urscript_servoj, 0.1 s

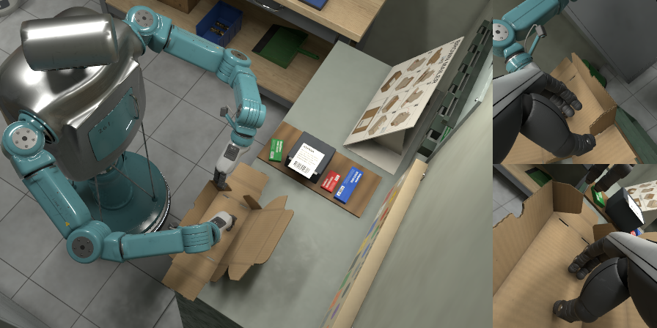R joints 71 22 -49 73 79 -78 -47, 587 -90 869, 5 -2 -100, 12 99 -1, 46, tips 15 17 124, 21 77 126, 4 77 125. L joints 77 24 -51 91 84 -84 -31, 522 47 956, 4 0 -100, -5 100 0, 40, tips 15 -20 124, 21 -74 126, 4 -75 126. Torso joints 237. Base. Camera 815 -506 2209, -19 43 -88, 85 52 8
servoj([1.2343, 0.3816, -0.8588, 1.2692, 1.3711, -1.3685, -0.8282]) # right
rq_move(134) # right
set_thumb([0.015, 0.017, 0.124]) # right
set_index([0.021, 0.077, 0.126]) # right
set_middle([0.004, 0.077, 0.125]) # right
servoj([1.3425, 0.4147, -0.8977, 1.5946, 1.4597, -1.4655, -0.5323]) # left
rq_move(149) # left
set_thumb([0.015, -0.020, 0.124]) # left
set_index([0.021, -0.074, 0.126]) # left
set_middle([0.004, -0.075, 0.126]) # left
set_torso([0.237])
set_base([0.000, 0.000, 0.0000])

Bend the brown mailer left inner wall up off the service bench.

servoj([1.2282, 0.3754, -0.8791, 1.2584, 1.3514, -1.3715, -0.8295]) # right
rq_move(130) # right
set_index([0.023, 0.080, 0.127]) # right
servoj([1.3220, 0.4509, -0.8883, 1.6439, 1.4473, -1.4476, -0.5513]) # left
set_thumb([0.015, -0.019, 0.124]) # left
set_index([0.021, -0.075, 0.126]) # left
set_middle([0.004, -0.074, 0.125]) # left
